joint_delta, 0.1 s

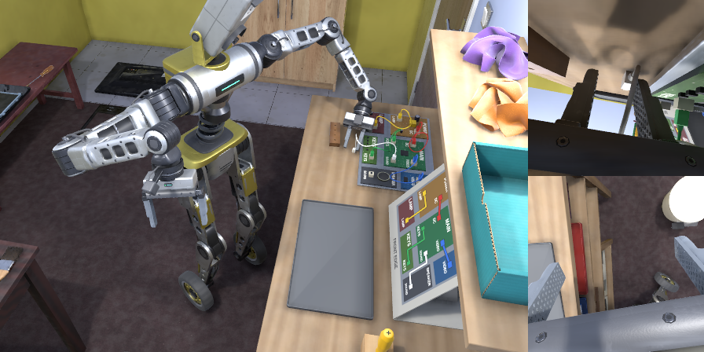R joints 126 80 -97 107 -91 105 -108, 397 -433 341, 27 -16 -95, -73 -68 -9, 110. L joints 49 86 -94 85 164 -52 57, 343 390 20, 29 -75 -60, 93 37 0, 36. Torso joints 481. Base. Camera 1020 -787 1167, -49 51 -70, 72 69 0

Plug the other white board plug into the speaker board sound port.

L497495499492504497495500 B500500500
